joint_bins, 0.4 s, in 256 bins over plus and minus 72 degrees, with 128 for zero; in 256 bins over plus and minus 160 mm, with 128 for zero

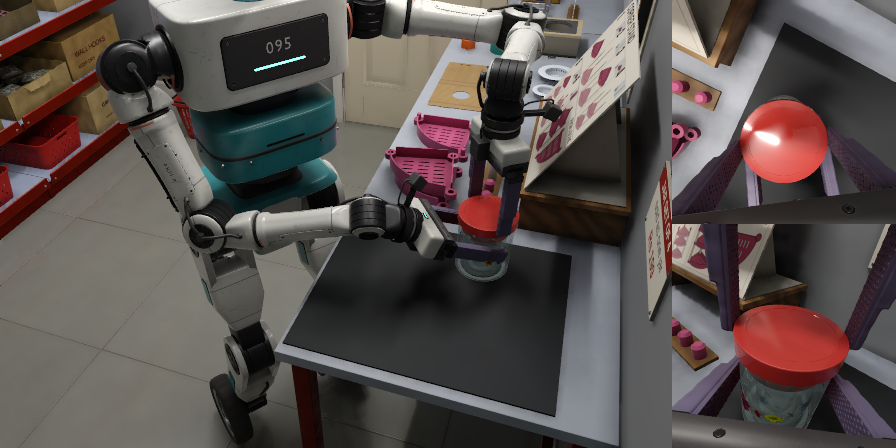R joints 23 -7 -48 83 -134 44 -35, 440 261 68, 25 88 -41, 96 -27 0, 96. L joints 77 54 -75 108 -96 97 126, 439 257 136, 0 0 -100, 96 -28 0, 109. Torso joints 382. Base. Camera 1070 -412 814, -69 38 -62, 51 86 -4

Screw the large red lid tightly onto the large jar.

128 128 128 129 127 129 129 174 133 129 123 128 130 126 44 197 124 128 128 128
